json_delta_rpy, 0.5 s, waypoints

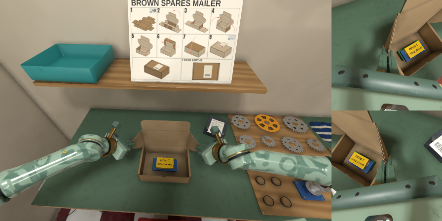R 403 -190 179, 61 31 -73, 50 -86 5, 2. L 452 109 179, 47 -50 -73, -76 -65 -4, 2. Base. Head -6 45. Camera 102 -8 736, 70 -7 -71, -11 -99 0

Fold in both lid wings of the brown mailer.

{"right": {"position": {"x": -11.3, "y": 29.5, "z": -8.5}, "rotation": {"roll": 3.4, "pitch": -2.9, "yaw": -28.1}, "grip": 0.00}, "left": {"position": {"x": -22.3, "y": -24.1, "z": -4.6}, "rotation": {"roll": -4.0, "pitch": -0.9, "yaw": 27.4}, "grip": 0.00}, "base": {"forward": -0.1, "left": 0.0, "turn_left": 0.0}}
